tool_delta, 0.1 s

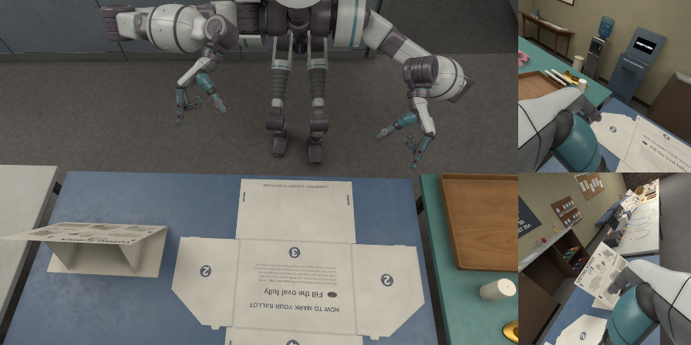R -236 821 657, 17 57 -80, -98 16 -10, 83, tips 21 -14 152, 22 125 154, 8 54 93. L 365 942 580, -61 64 -47, -65 -6 76, 83, tips 21 14 152, 22 -126 154, 8 -54 93. Base. Camera 1999, -6 87 48, 100 7 0

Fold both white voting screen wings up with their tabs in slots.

R501498505500499500501t500500500i500504498m500500500 L498495503500500500500t500500500i500496498m500499501 B483491497
